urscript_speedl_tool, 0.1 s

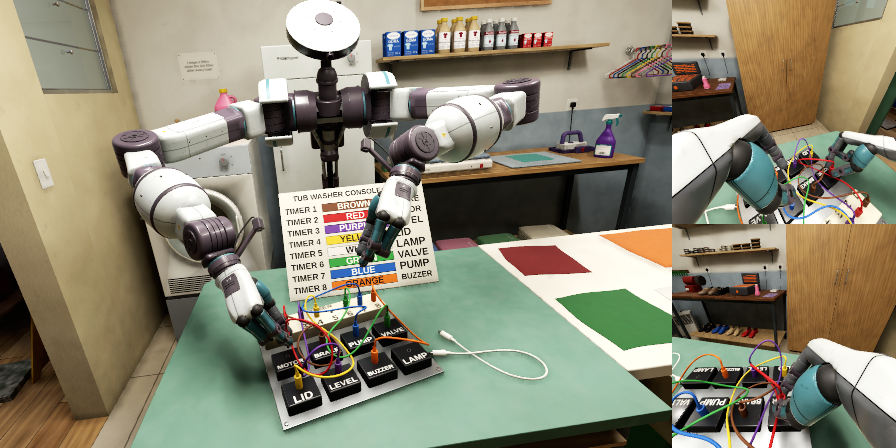R -134 452 601, 53 85 6, 10 1 -99, 0, tips 25 44 154, 26 71 155, 8 56 78. L 37 317 670, -51 86 -4, -8 0 100, 14, tips 21 -34 153, 23 -82 155, 8 -55 93. Base. Camera 536, -2 35 94, 100 7 0

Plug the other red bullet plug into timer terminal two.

speedl(in_tool([-0.007, -0.001, 0.020, 0.00, 0.00, 0.00]), a=5) # right
rq_move(255) # right
set_thumb([0.000, 0.000, 0.000]) # right
set_index([0.000, 0.000, 0.000]) # right
set_middle([0.000, 0.000, 0.000]) # right
speedl(in_tool([-0.064, -0.009, -0.032, 0.08, -0.07, -0.02]), a=5) # left
rq_move(226) # left
set_thumb([0.000, 0.000, 0.000]) # left
set_index([0.000, 0.000, 0.000]) # left
set_middle([0.000, 0.000, 0.000]) # left
set_base([0.000, 0.000, 0.00])
